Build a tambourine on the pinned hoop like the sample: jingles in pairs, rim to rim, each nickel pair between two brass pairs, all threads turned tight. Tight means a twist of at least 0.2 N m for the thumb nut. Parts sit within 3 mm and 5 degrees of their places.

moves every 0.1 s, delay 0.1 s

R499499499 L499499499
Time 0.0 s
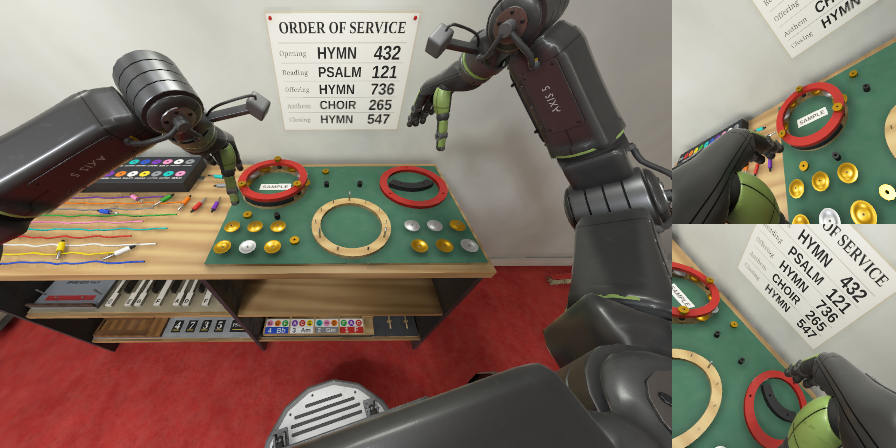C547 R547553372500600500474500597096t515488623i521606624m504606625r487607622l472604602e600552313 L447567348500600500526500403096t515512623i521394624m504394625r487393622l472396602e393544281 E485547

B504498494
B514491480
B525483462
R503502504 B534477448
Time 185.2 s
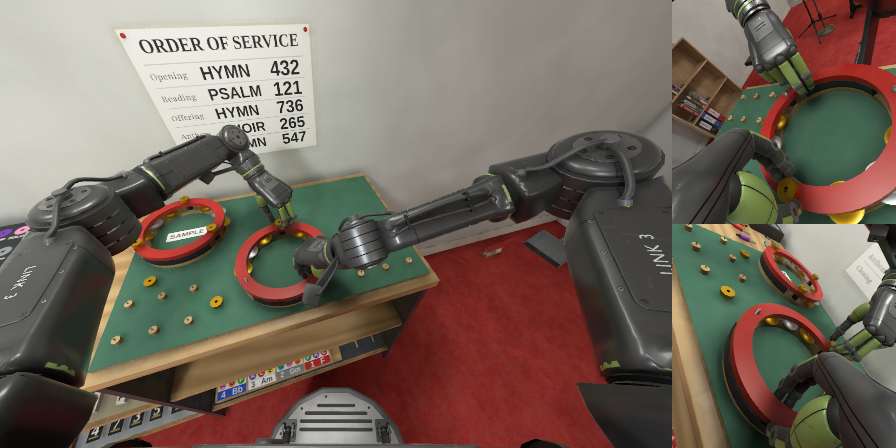C546 R487612320501600504420498560021t516529624i523566625m506564625r490543556l478542551e578537311 L460607361499600499406499535027t515474624i524433625m506430625r490457556l478459551e408555306 E500546

L501499499501449500500r500503504l501502506
Re500499500 L502498499500452499500r500503504e474482479
Re500502500 L501498499500459499500r500501505l500500503
L501499499501464500500l500500502
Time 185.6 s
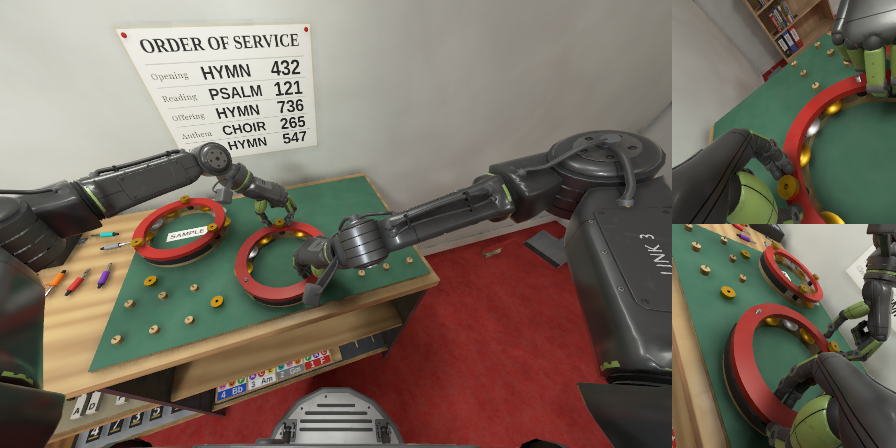C546 R487612320501600504420498560021t516529624i523566625m506564625r490543556l478542551e578537311 L460607361500600499408499461033t515477624i524429625m506428625r490460562l479461557e392549295 E500546

L501499499501466500500r500500502
Rt498517495 L501498499500467500500r500500501e501481499
L501498499500467500500
L501499500500466500500e510488507
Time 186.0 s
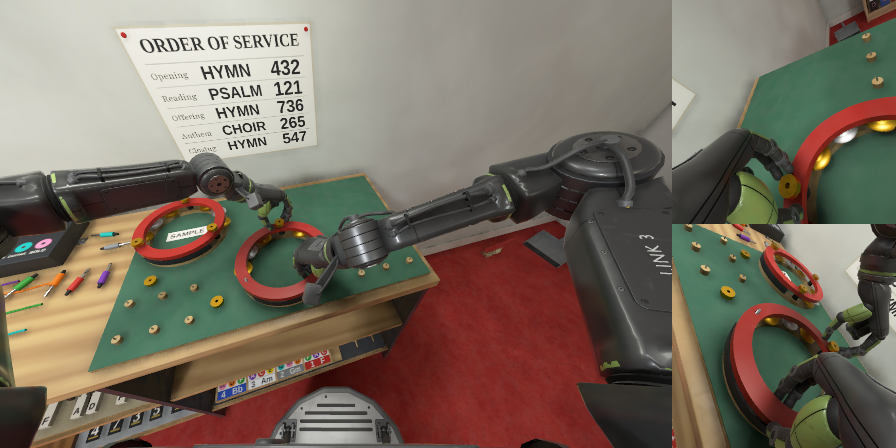C546 R487613320501600504420498560021t515529624i523566625m506564625r490543556l478542551e578538311 L460607361500600499440500420034t515477624i524429625m506428625r490460566l478461559e390541292 E500546

L501500500500463500500
L501497500501459501500
L501497500501455501500
L501498500500451500500e533496523
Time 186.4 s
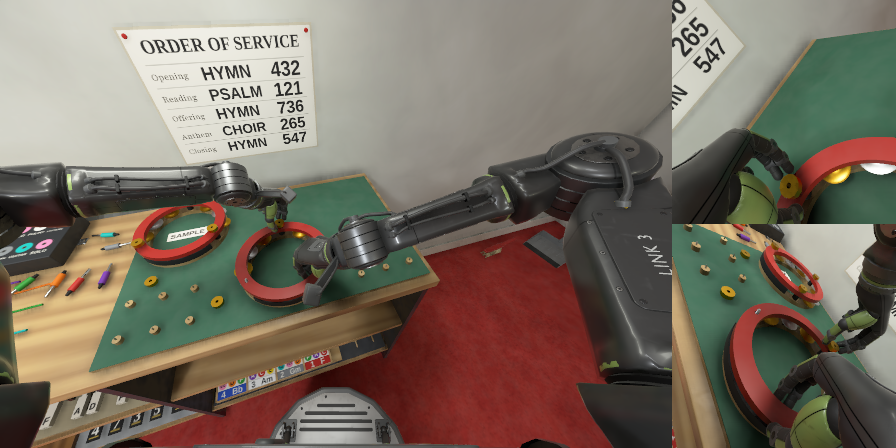C546 R487613320501600504420498560021t515528624i523566625m506564625r490543556l478542551e578538311 L460607361501600499492500400034t515477624i524429625m506428625r490460566l478461559e395538296 E500546

L501499499500448500500
L501498499500447501500
L501499499500447501500e543506522
L501499498500448501500
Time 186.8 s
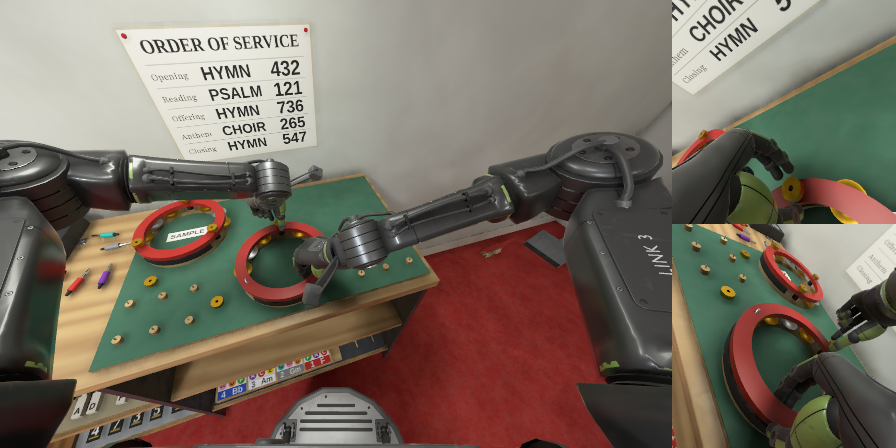C546 R487613320501600504420498560021t515528624i523566625m506564625r490543556l478542551e578538311 L460607361501600501563500423034t515477624i524429625m506428625r490460566l478461559e410538305 E500546

L501499498499461500500
L501500498499483500500
hold
hold
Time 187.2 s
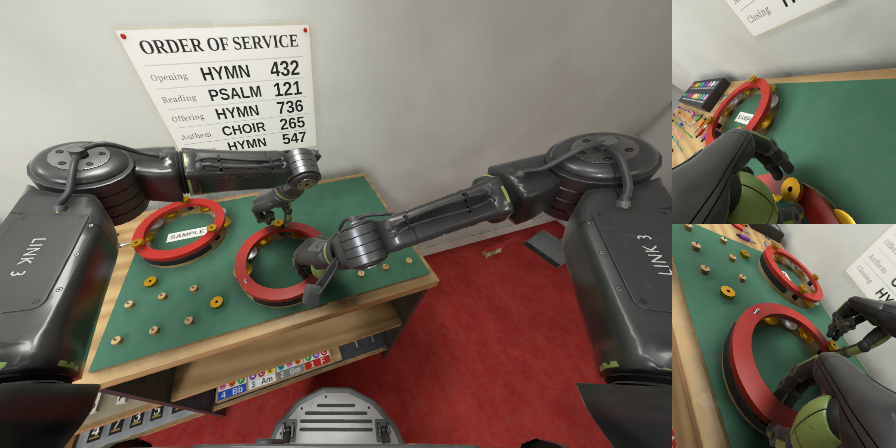C546 R487613320501600504420498560021t515528624i523566625m506564625r490543556l478542551e578538311 L460607361501600501594500466034t515477624i524429625m506428625r490460566l478461559e421541311 E500546

L500499499500500500500t500499500i500502500m501501500
L502500500t500488500i500512500m501512500
L503501500499502501500i500512500m500512500
L502501500499507501500t500498500i500502500m500501500e501497500
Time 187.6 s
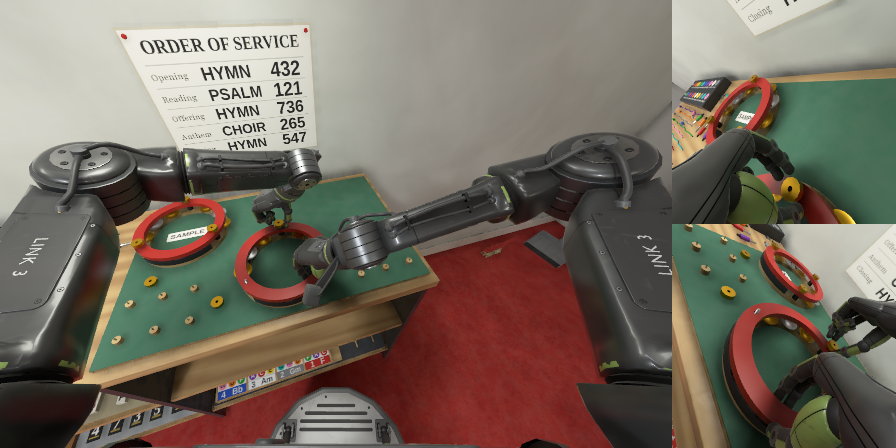C546 R487613320501600504420498560021t515528624i523565625m506564625r490543556l478542551e578538311 L460607361501600501594500467027t515474624i524433626m507432626r490460566l478461559e422541311 E500546

L502500499500513500500t501496498i499502498m499500498r500500499l501500499
L502500499500528499500t502490496i499505497m500503497r500500497l501500497
L500500500500543499500t501488496i499508497m500506497e467491486
L500499499500550500500t501494498i499506498m500503499r500500497l501500497
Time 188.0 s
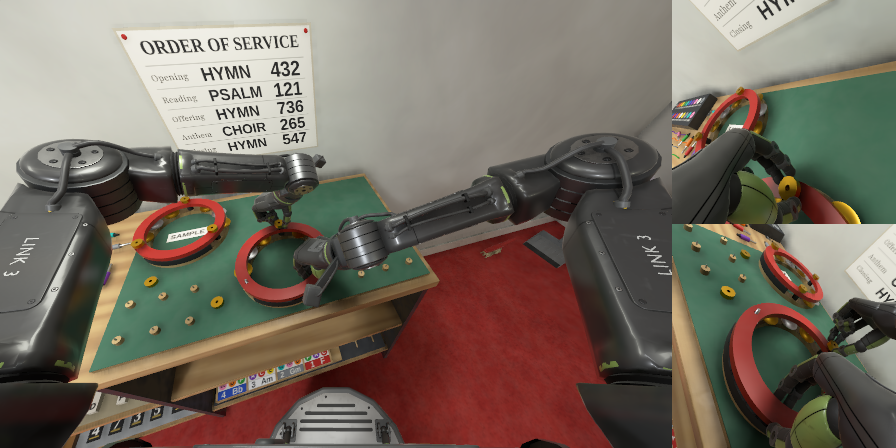C546 R487613320501600504420498560021t515528624i523565625m506564625r490543556l478542551e578538311 L461608361500600500584500446020t515470624i524435625m506435625r490460565l479461558e418540309 E500546

L500499499500552500500i499505499r500500497
L501499499499551499500r500500497l500500498e461500477
L501499499500550499500t500491498r500500497l500500498
L501500499500546499500t499493499l500500498
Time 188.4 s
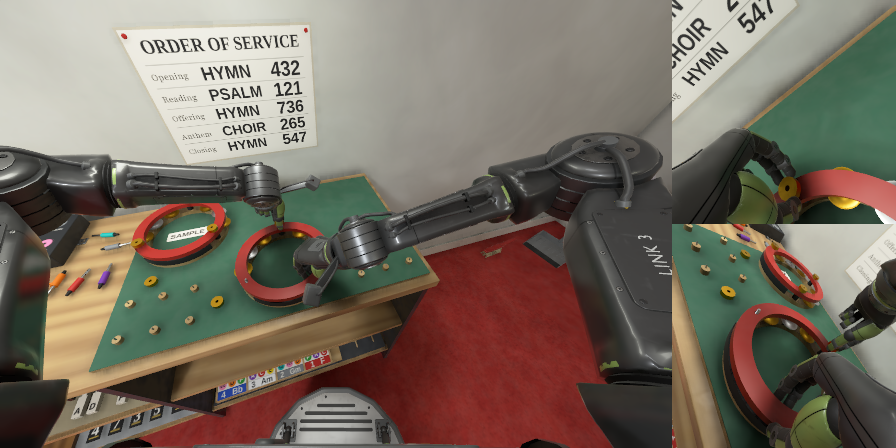C546 R487613320501600504420498560021t515528624i523565625m506564625r490543556l478542551e578538311 L461608361500600499522500402020t516470624i524436625m506436624r490460561l479461555e401537301 E500546

L501500499500542499500t499492498r500499497l500499498e484495486
L501500499500539500500t500493498l500499498
L501500499500535500500t500491498
L501500499500532499500t500493498i499504499r499499499l500499499
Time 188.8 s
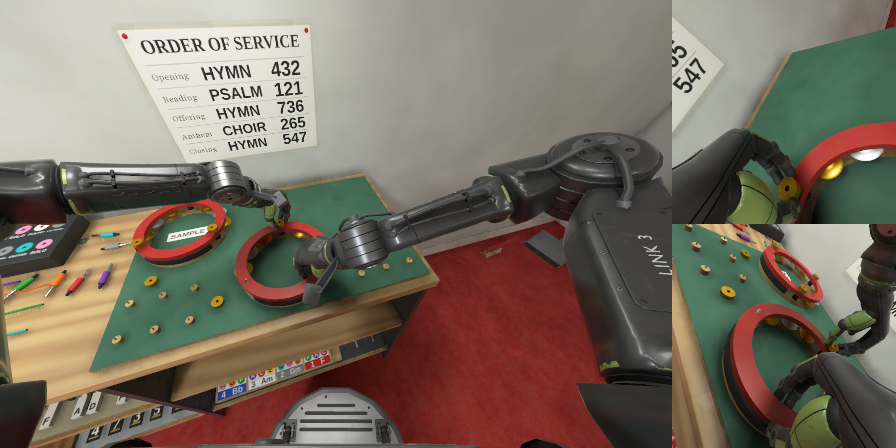C546 R487613320501600504420498560021t515528624i523565625m506564625r490543556l478542551e578538311 L461608361500600500458500409020t515470624i524436625m506436624r490459557l479460552e393536294 E500546

L501500499500532500500t500491498i499505499e496520500
L501500499500533500500t500490497m500503499r500498499l500499499
L501500499500534500500t501488496i499506498
L502500499500536500500
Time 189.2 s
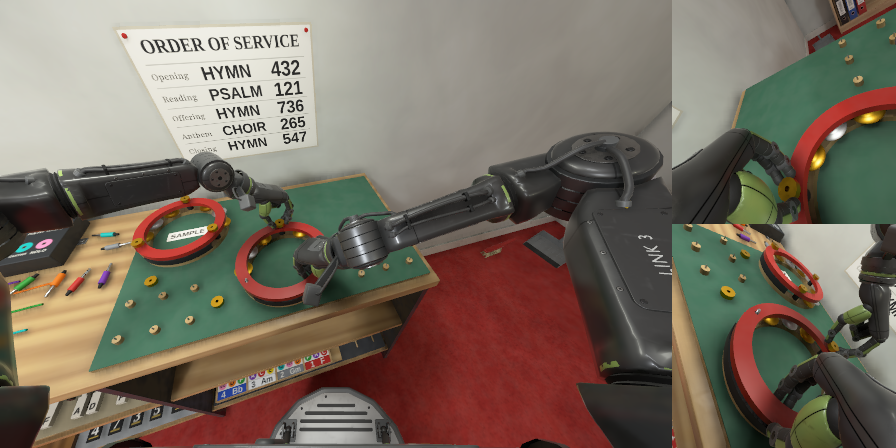C546 R487613320501600504420498560021t515528624i523565625m506564625r490543556l478542551e578538311 L461607362500600500420500440019t515470624i524436625m506436624r490458556l478459551e391543293 E500546

L502500499500542500500t500487497i499507498m500504499
L502499499499548500500r499499500
L502499499499551500500
L502500498500552500500e549506529
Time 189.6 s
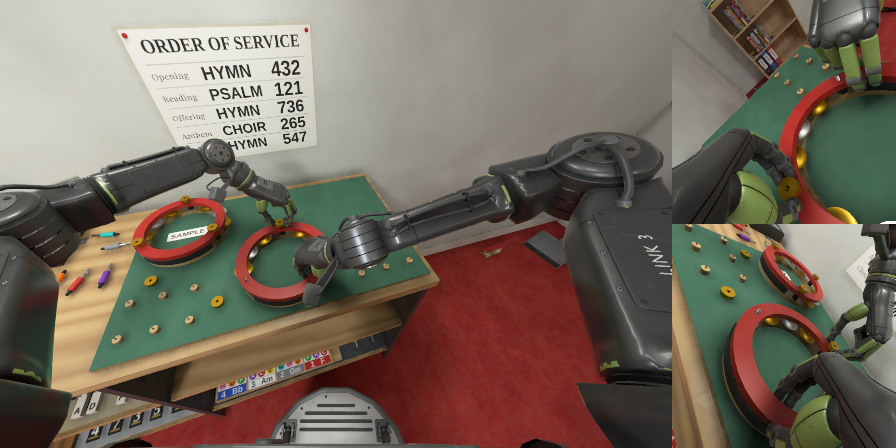C546 R487613320501600504420498560021t515528624i523565625m506564625r490543556l478542551e579538311 L461607362500600500400500497019t515470624i524436625m506436624r490457556l478458551e399552300 E500546

L502499498500552500500
L502499498499549501500
L502499498499530501500
L502498497499511501500
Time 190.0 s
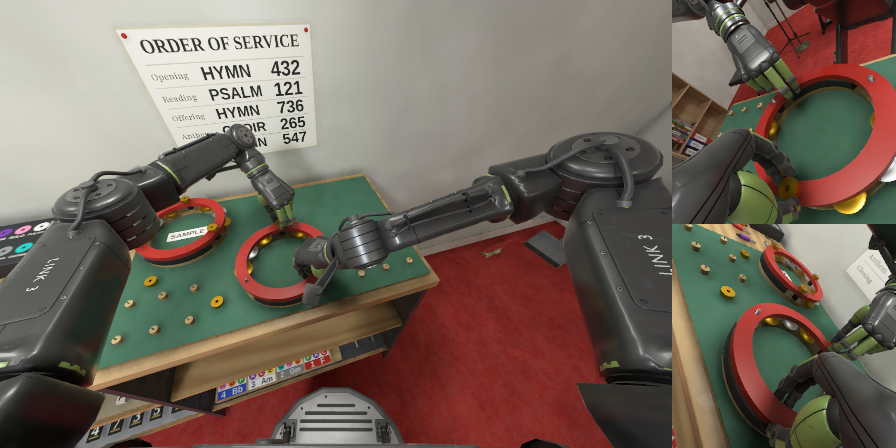C546 R487613320501600504420498560021t515528624i523565625m506564625r490543556l478542551e578538311 L461608362501600500425500567019t515470624i524436625m506436624r490457556l478458551e421554311 E500546

hold
L501499497
L501499498500500501500t499490497i499505498m501503499
L501497498500498501500t500497500i500502500m500501500
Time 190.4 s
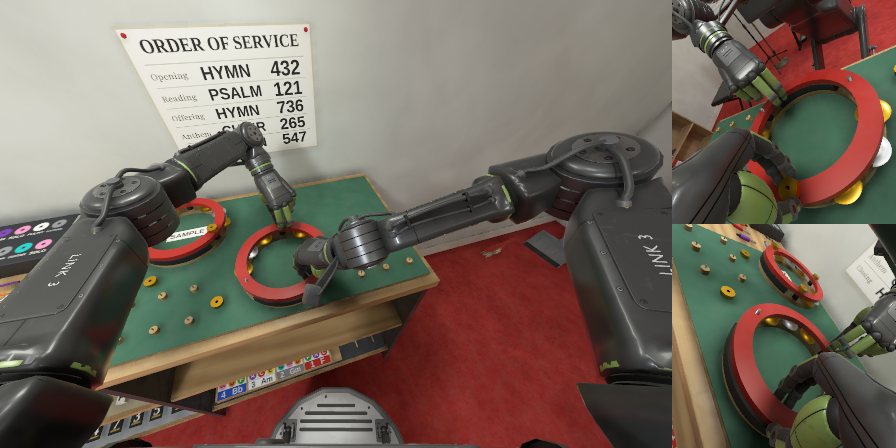C546 R487613320501600504420498560021t515528624i523565625m506564625r490543556l478542551e578538311 L461608361501600500432501573019t515470624i524436625m506436624r490457556l478458551e425554312 E500546

L501496498500493501500t500501500i500499500m500499500
L501497498500475501500t500503500i500497500m500497500e470497490
L500499498501456501500t500504500i500495500m500495500
L499499498500448501500t501505499i500494500m500495500r500502503l500501504e445497474
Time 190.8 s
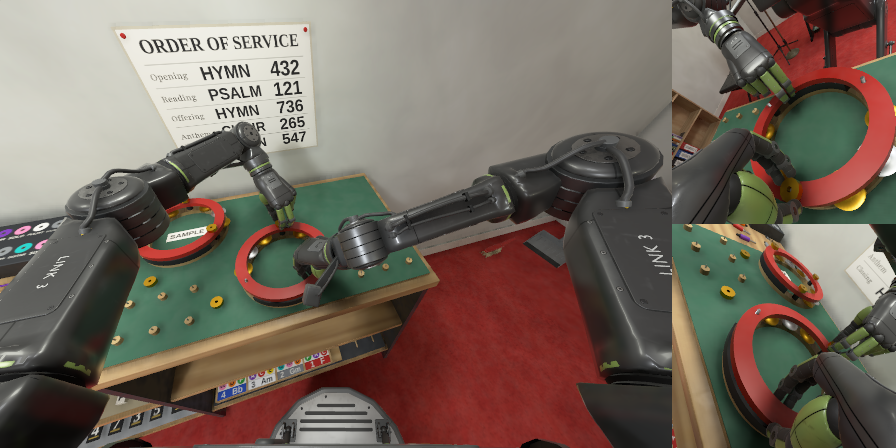C546 R487613320501600504420498560021t515528624i523565625m506564625r490543556l478542551e578538311 L461607361499600500420499560023t514473625i524435625m506435625r490457556l478458551e418553310 E500546

L499498499500446500500t501504500m500496500r500501503l500501503
L500498499501449500500r500502506l501502506e460490475
Rt498518494m500493497 L501499499501453500500r500501504l501501503e471482478
L501499499501458500500r500500504l500500503
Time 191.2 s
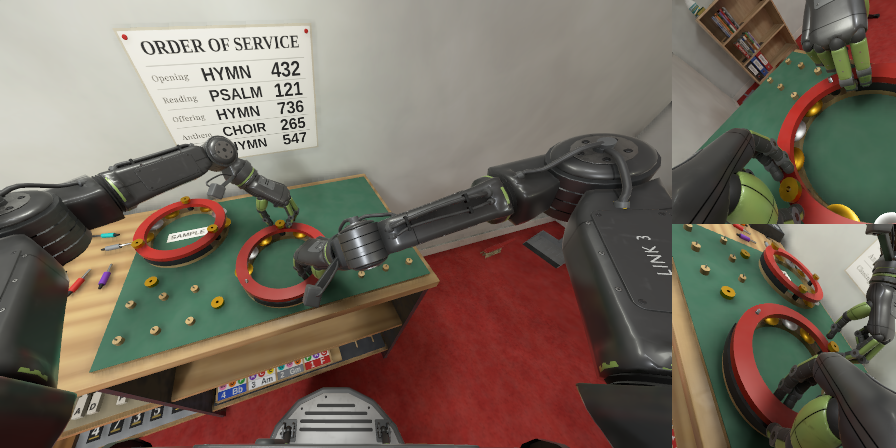C546 R487613320501600504420498560021t515528624i523565625m506564625r490543556l478542551e578538311 L461607361499600499401498486034t515478624i524429625m506429625r490458560l478460555e397551299 E500546

L500499499501464500500r500500502l500500502e490476489
L500499499500467500500t500499500r500500502
L501498499500468500500r500500502l501500501
L502498499500469500500l501500501e506478501
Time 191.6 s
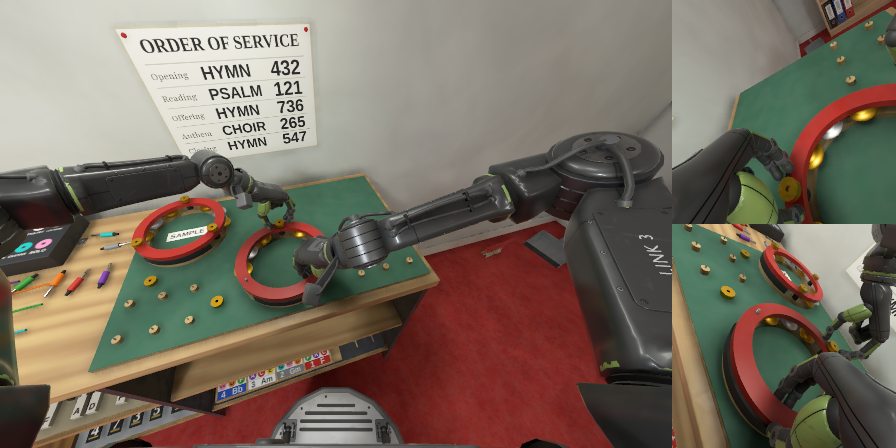C546 R487612320501600504420498560021t515528624i523565625m506564625r490543556l478542551e578537311 L461607361499600499421499439034t515478624i524429625m506429625r490459564l478461558e392540293 E500546

L502499499500469500500r500501501
L501499500500469500500e510486505
L500499500501465500500
L500497500501459500500
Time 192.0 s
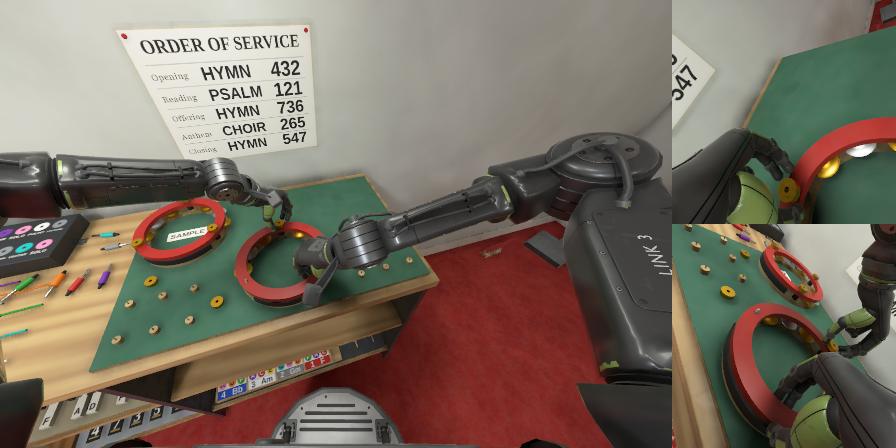C546 R487613320501600504420498560021t514528624i523566625m506564625r490543556l478542551e578538311 L461607361500600498457498410034t515478624i524429625m506429625r490459566l479461559e395532294 E500546

L501498500501454500500e526497518
L501499500500450501500
L501498500500447501500e541499524
L501498499500446500500
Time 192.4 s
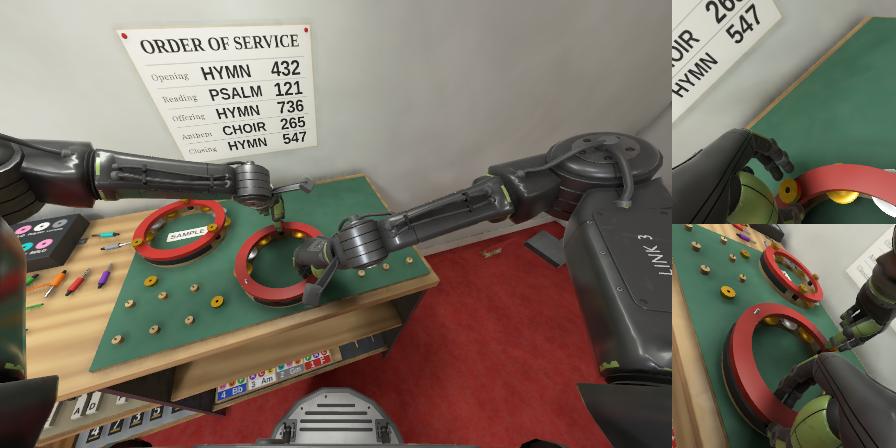C546 R487613320501600504420498560021t514529624i523566625m506564625r490543556l478542551e578538311 L461607362501600499529499404034t515477624i524429625m506429625r490460566l479461559e405531301 E500546

L501499498500446500500e543506520
L501499498500446501500
L502499498499454501500
L502499497499475500500
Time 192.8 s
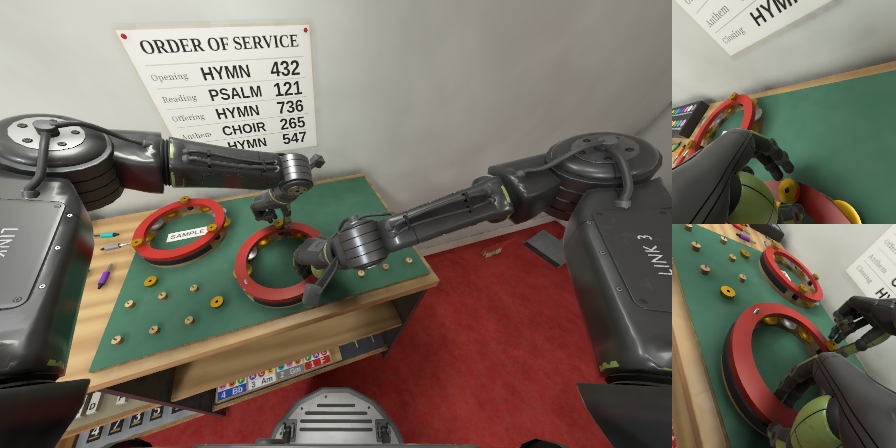C546 R487613320501600504420498560021t514529624i523566625m506564625r490543556l478542551e578538311 L461607362501600501590500455034t515477624i524429625m506429625r490460566l479461559e422533310 E500546

Rt500518494m500492497 L500499498
hold
hold
hold
